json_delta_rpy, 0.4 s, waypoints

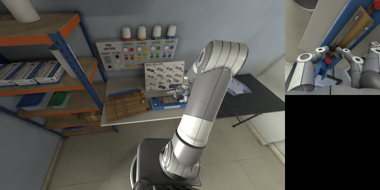R 548 -169 950, 1 0 -100, 76 64 1, 20, tips 0 -23 176, 30 115 165, 0 20 178, -30 110 169. Base. Camera 15 158 1684, 61 1 -79, 2 -100 0

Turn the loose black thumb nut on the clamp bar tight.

{"arm": {"position": {"x": -1.0, "y": 0.4, "z": 1.4}, "rotation": {"roll": 0.1, "pitch": 0.0, "yaw": 40.2}, "grip": 0.18, "thumb": {"thumb_x": 0.0, "thumb_y": -4.2, "thumb_z": -0.1}, "index": {"index_x": 0.0, "index_y": 2.3, "index_z": -1.4}, "middle": {"middle_x": 0.0, "middle_y": 3.7, "middle_z": -0.6}, "ring": {"ring_x": 0.0, "ring_y": 1.2, "ring_z": -1.0}}}
